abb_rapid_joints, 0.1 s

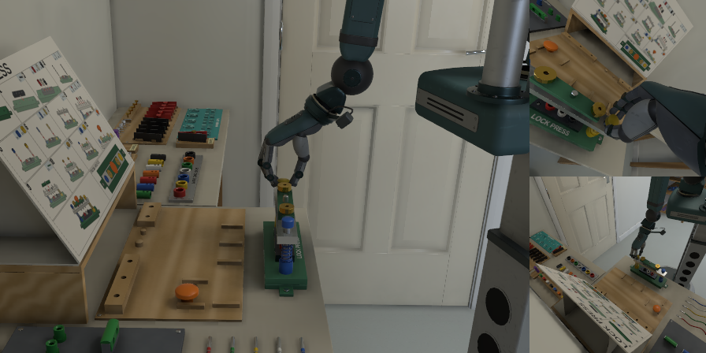R joints -67 42 133 -32 0, 219 407 121, 0 0 -100, 39 92 0, 20, tips 16 29 124, 24 64 126, 6 65 125. Torso joints 770. Base. Camera -808 759 558, 89 -27 -37, -28 -96 3
MoveAbsJ [-66.6,41.5,133.2,-31.9,-0.1], vmax, fine, tool0;
g_MoveTo 20.4;
Set_thumb [15.5,28.8,124.3];
Set_index [24.0,63.8,125.6];
Set_middle [6.2,64.7,125.3];
Set_torso [770.5];
Set_base [0.0,0.0,0.0];

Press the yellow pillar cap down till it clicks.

MoveAbsJ [-66.6,41.4,133.3,-31.8,-0.1], vmax, fine, tool0;
g_MoveTo 3.0;
Set_thumb [15.4,36.8,122.2];
Set_index [22.9,58.5,123.9];
Set_middle [6.3,58.9,123.9];
Set_base [-0.1,0.0,0.0];
